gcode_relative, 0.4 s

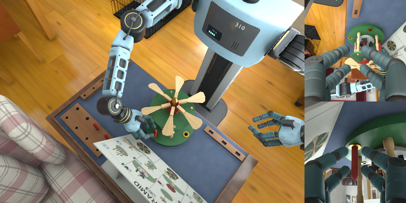R 534 -1 79, -32 56 -77, -87 -50 0, 20, tips 19 -18 131, 19 18 131, -19 17 131, -19 -17 131. L 330 288 266, 6 -62 -78, 99 15 -5, 17, tips 18 16 131, 19 -16 131, -19 -15 131, -19 16 131. Base. Camera 727 169 884, -34 -28 -90, -68 73 3

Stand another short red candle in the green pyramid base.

T1 G91 G1 X1.9 Y-67.0 Z30.0 A-5.4 B-2.0 C-1.6 S19.4
T1 M100 (thumb) 0.0 1.0 -0.5
T2 G91 G1 X0.0 Y0.0 Z0.0 A0.0 B0.0 C0.0 S16.3
